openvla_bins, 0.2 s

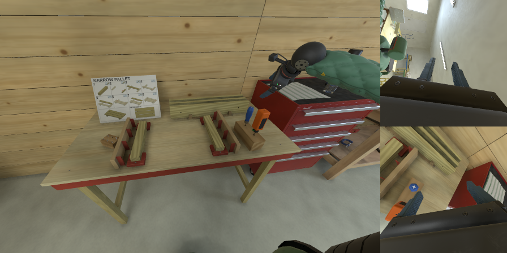R 389 -201 638, -6 18 98, 50 -85 18, 108. L -431 -390 65, 88 -1 -48, -30 -78 -54, 41. Base. Head -9 39. Camera 551, 0 -77 -64

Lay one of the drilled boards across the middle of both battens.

128 128 128 128 128 128 250 147 126 151 131 107 133 95 128 128 128 128 128
